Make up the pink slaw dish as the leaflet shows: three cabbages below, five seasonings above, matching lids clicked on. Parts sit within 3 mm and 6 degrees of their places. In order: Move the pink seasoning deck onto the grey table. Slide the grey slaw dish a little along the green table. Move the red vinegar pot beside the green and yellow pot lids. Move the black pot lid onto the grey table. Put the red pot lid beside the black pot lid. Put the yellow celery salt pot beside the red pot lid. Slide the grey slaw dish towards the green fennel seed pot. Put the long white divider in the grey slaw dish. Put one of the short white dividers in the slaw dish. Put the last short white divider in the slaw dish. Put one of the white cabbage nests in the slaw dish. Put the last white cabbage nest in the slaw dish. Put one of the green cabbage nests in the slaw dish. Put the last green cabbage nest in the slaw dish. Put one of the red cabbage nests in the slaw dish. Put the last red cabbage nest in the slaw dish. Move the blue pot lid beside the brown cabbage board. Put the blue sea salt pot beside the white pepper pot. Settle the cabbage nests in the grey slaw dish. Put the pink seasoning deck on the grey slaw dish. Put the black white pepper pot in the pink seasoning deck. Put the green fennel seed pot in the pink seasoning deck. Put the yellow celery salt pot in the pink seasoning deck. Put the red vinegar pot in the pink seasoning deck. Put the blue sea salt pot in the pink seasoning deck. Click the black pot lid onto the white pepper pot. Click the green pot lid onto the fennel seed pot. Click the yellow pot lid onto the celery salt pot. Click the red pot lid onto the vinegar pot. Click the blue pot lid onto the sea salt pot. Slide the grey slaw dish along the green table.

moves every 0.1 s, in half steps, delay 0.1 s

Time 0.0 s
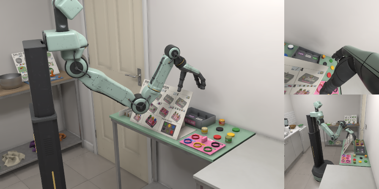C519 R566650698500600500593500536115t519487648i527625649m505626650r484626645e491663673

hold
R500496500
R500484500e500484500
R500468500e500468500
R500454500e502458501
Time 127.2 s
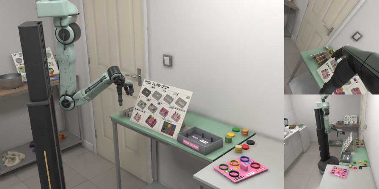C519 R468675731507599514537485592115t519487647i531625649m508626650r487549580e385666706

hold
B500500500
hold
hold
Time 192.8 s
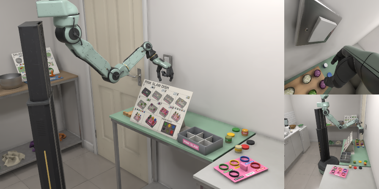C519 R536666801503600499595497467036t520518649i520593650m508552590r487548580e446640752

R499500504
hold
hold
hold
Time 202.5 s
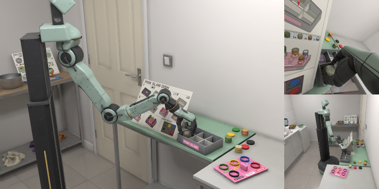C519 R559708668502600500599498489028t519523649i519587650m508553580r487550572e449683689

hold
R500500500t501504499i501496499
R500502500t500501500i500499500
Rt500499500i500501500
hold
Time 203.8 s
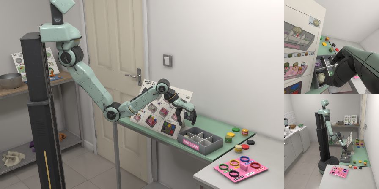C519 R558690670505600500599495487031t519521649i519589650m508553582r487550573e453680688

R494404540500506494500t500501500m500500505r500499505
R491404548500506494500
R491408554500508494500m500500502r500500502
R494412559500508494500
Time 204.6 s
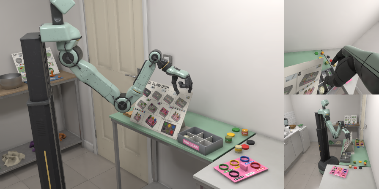C519 R556651694516599498596484476030t519522649i519589650m508552589r487549579e467670699

R505460596499504496500
R503474602499502496500
R499492602501500498500
R494504603
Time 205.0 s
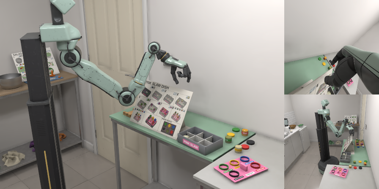C519 R557643716519598497595481474030t519522649i519589650m508552589r487549579e471665713

R487518601502500501500
R481530597
R476538593504498501500
R473544590503496503500
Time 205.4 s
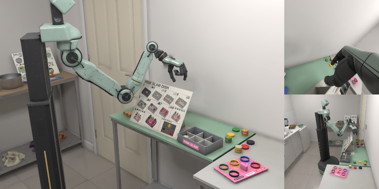C519 R554648739518598498595482474030t519522649i519589650m508552589r487549579e467667726

R470548587503496503500
R469550584505496504500
R469552584505496504500
R469552584503496503500
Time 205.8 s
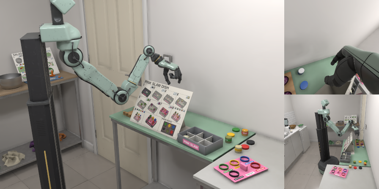C519 R547659759516599501596485476030t519522649i519589650m508552589r487549579e459671734

R467554582503494503500
R466554579505492504500
R466554579505492504500
R464554579504492506500
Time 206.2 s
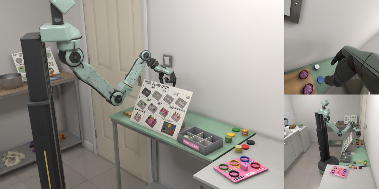C519 R540671777513599504597488480030t519522649i519589650m508552589r487549579e451675740

R464554581507490504500
R462554580507490504500
R461556576507488504500
R462556574509486505500
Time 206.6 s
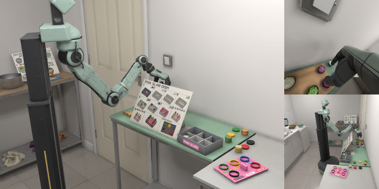C519 R532683796509599509599492487030t519522649i519589650m508552589r487549579e443678744

R462556574509484505500
R463554570509482505500
R470542553507486504500
R480526536505492504500
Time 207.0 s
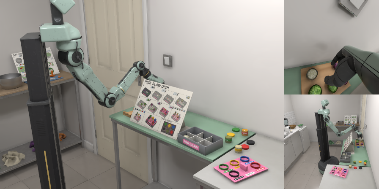C519 R523696812504599515600497498030t519522649i519589650m508552589r487549579e438681745

R492514518504496501500
R498504506502498501500
hold
hold
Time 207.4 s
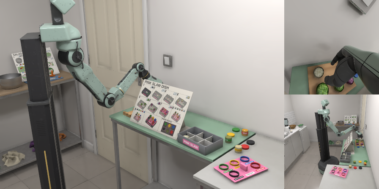C519 R522698816502599517600498501030t519522649i519589650m508552589r487549579e436681746

hold
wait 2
R501510511t500497500i500504500
R501524523
R500536532
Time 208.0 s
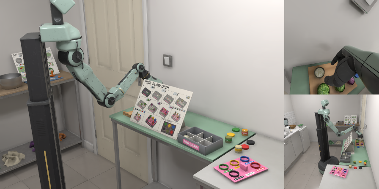C519 R522701818502598517600498501033t519520649i519592650m508553589r487549579e436681747

R499544535501500498500
R500544525
R500540515
R500534506
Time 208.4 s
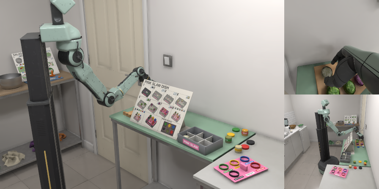C519 R522709824502599517600498501035t519519649i519593650m508553589r487549579e436680748

R499528502
R500516500
hold
hold
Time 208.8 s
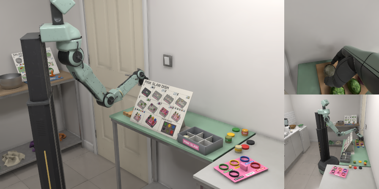C519 R522715825502598517600497501035t519519649i519593650m508553589r487549579e435681747

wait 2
Rt500505500i500497500
Rt500506500i500495500
Rt500506500i500495500
Rt500501500i500499500
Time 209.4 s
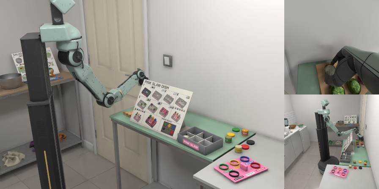C519 R522714824502598517600497501029t519524649i519590650m508553589r487549579e435681747

Rt500504499i500496499m500500499r500500499
Rt501505499i501495499m500500496r500500496
R501488498
R502464494m500500496r500500496
R510440482500504500500m500500496r500500497
R520424464500508500500m500500496r500500497
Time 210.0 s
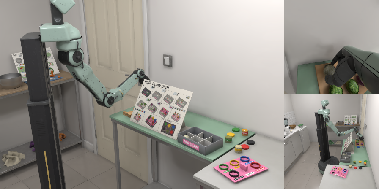C519 R522711824503598517600497501027t520525649i520589650m508553585r487549575e435681748

R527418448500510500500i500496500m500500497r500501497
R531422436499514502500
R535428431499516502500
R538432426499516502500
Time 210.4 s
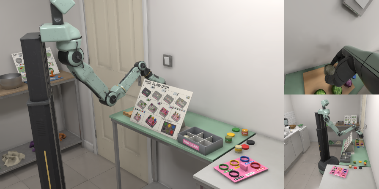C519 R527694813504598518600497493026t520525649i520588650m508553581r487550572e440678747

R540440422497516501500t500505499i501495499m500500499
R543446419497514501500
R548452417500514500500
R552460416500514500500
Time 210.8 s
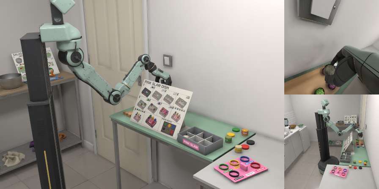C519 R536680796506598517598498482026t520525648i520588650m508553580r487550571e448675744

R554468417497512501500
R555472415497512501500
R557476413500512500500
R557480413500510500500
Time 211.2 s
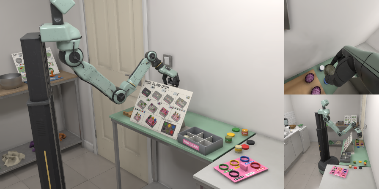C519 R548672777507598516596498472026t520526648i520588650m508553580r487550571e456672739

R557484413500508500500
R557484413501508498500
R557486413498508499500
R559486414498506499500
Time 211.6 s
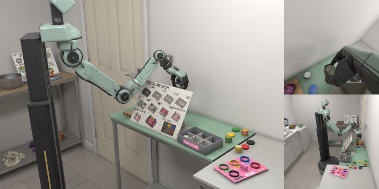C519 R561668757508598516594499465026t520526648i520588650m508553580r487550571e465668730

R559488414
R559490414501504498500
R558492411
R556494411
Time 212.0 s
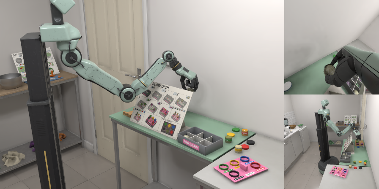C519 R574666738508598516593499462026t520526648i520588650m508553580r487550571e473662721

R554496410
R552500410500498500500
R547506406
R539514403501496498500
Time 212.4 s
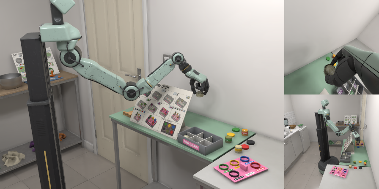C519 R586665717507598516593499463026t520526648i520588650m508553580r487550571e480655710

R529522404499492497500
R517530402499490497500
R505542407501490498500
R492554413501490498500
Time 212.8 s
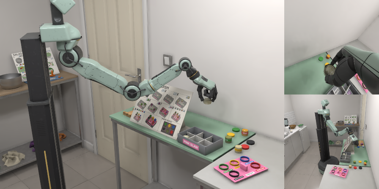C519 R592670695506599516595499468026t520526648i520588650m508553580r487550571e482652697

R481564421499492497500
R473572426499492497500
R468576435501492498500
R468578442501494498500
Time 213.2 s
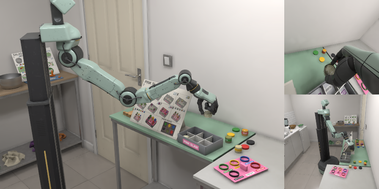C519 R589684677506599516597498475026t520526648i520588650m508553580r487550571e476658687

R473570454
R481552467
R489530482498500499500
R494512494
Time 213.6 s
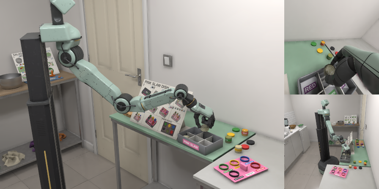C519 R583699666506598517597498477026t520526648i520588650m508553580r487550571e469665682

R498502499
hold
hold
hold
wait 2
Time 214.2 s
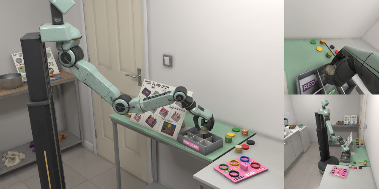C519 R582701665506599516597497478026t520526648i520588650m508553580r487550571e468666682

R503516499
R503534497
R501538498
R501530498
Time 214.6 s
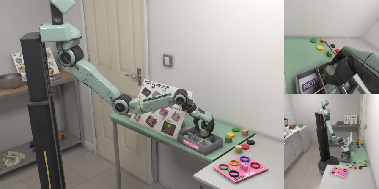C519 R583705665506599516597497478026t520526648i520588650m508553580r487550571e468667682

R500516500
hold
R499500502
hold
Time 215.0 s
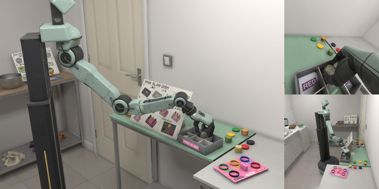C519 R583708665506598516597497478026t520526648i520588650m508553580r487550571e467667682

R500500500500498500500t501503500i500497500
R500502500t500501500i500499500
Rt500499500i500501500
hold
Rt500499500i500501500
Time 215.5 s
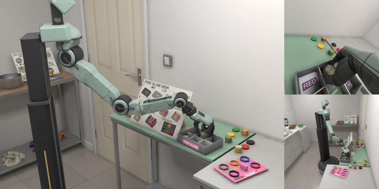C519 R583709665506598516598497478027t520525649i520589650m508553580r487550571e467667682

hold
R500496500
R499476502
R502450507502498501500t500499500m500500502r500500502
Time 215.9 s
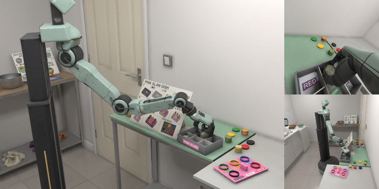C519 R583708665506598516598497478029t520524649i520590650m508553580r487550571e467667682

R507430530503492505500t500498500m500500506r500499505
R513422557503486509500m500500507r500499506
R519430578502482513500m500500506r500499505
R523446591501480517500i500501500m500500504r500500503
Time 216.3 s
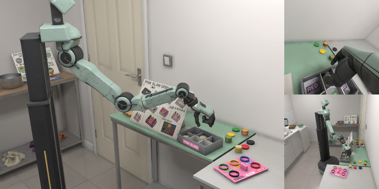C519 R584694672502598518599501484030t519522648i520590650m508552585r487549576e472662683

R523456598501480517500r500500502
R520462601500482515500
R507468603498486514500
R494472605496490511500
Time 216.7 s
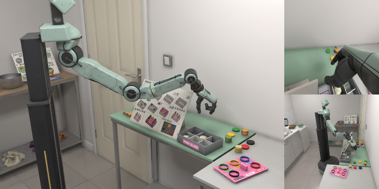C519 R589684693487598518599513499031t519522648i520591650m508552589r487549579e484648691

R474478601495492509500
R457482595496494505500
R443488591497498503500
R436492587495502503500
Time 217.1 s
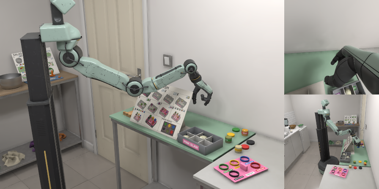C519 R583679716480597513598520504031t519522648i520591650m508552589r487549579e485648703

R431498585496504501500
R427502584496504499500
R425504583494506498500
R426504581495506496500
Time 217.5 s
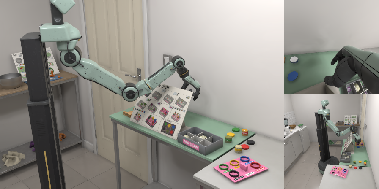C519 R568678735481598510598519501031t519522648i520591650m508552589r487549579e476660714

R426506581495508496500
R426508581495508496500
R426510581493508496500
R426512581494508494500
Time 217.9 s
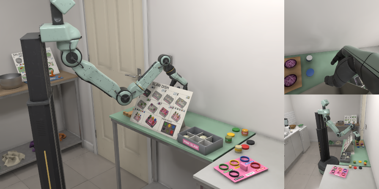C519 R552679753486599507599515494031t519522648i520591650m508552589r487549579e464670726

R429514582494508494500
R431518585494508494500
R433526586494508492500
R436534582494506492500
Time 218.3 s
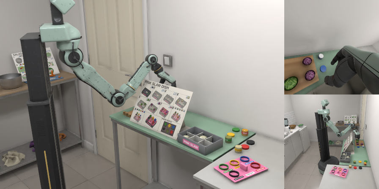C519 R537682772492600503599508487031t519522648i520591650m508552589r487549579e452676736

R441548573495504490500
R446560563497500491500
R459554543501498492500
R472540522502498494500
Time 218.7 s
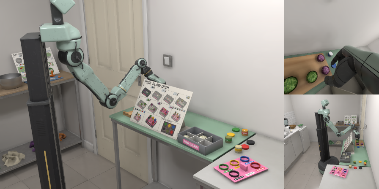C519 R524693789500600499599500484031t519522648i520591650m508552589r487549579e439682742

R487522508
hold
hold
hold
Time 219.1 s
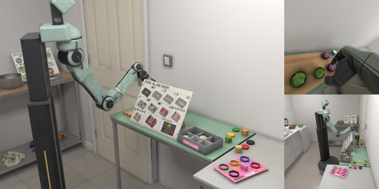C519 R520698792502600499599498485031t519522648i520591650m508552589r487549579e434684741

hold
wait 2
R501520511501500498500t500497500i500502500
R502542521
R502554520
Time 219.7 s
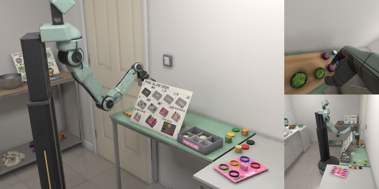C519 R520700793503600500599497485031t519521649i520591650m508552589r487549579e434684741

R503556516
R501550509
R499538502
R498522499
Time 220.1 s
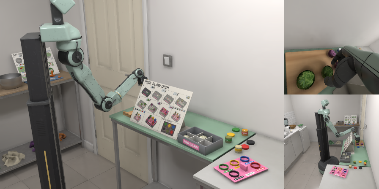C519 R521712797503600499599497485034t519519648i520593650m508552589r487549579e432686740

hold
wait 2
Rt500502500i500499500
Rt500506500i500496500
hold
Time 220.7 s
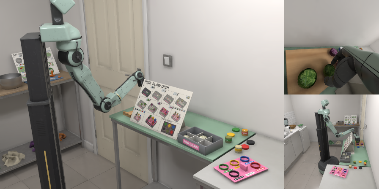C519 R521714797503600500599497485034t519519648i520593650m508552589r487549579e431686739

Ri500496500
Rt500501500i500499500
Rt500503500i500496500m500500498r500500498
R500496500m500500496r500500496
R502476501500502500500t500505499i500495499
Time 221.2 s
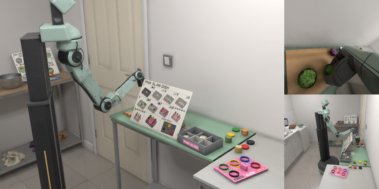C519 R521714797503600500599497485028t519524649i520589650m508552589r487549579e431686739

R504450501500508500500t500506499i500494499m500500496r500500497
R511424497498518499500m500500496r500500497
R519410487498526499500m500500496r500501497
R528408471497526501500r500501497
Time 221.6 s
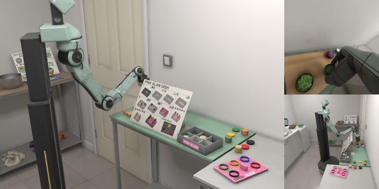C519 R522704796504600499597496478027t519525649i519588650m508553583r487549574e434683743

R539418451497520501500r500501498
R546428435
R547438427498504499500
R550446422
